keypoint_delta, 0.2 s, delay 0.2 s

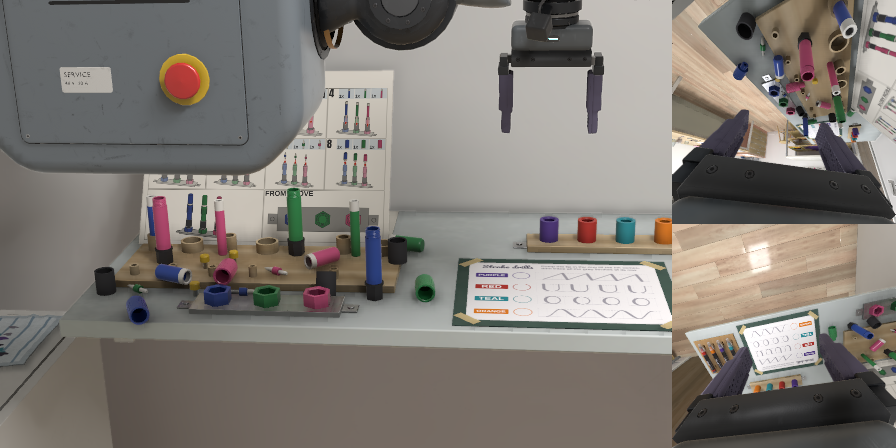R 253 329 1301, 0 100 0, -99 0 17, 94. L -307 413 1551, 50 79 -36, 66 -8 75, 94. Base. Camera 621, -1 33 94, 100 4 0

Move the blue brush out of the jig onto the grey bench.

R500500500 L488509500492510507510492492 B500500500
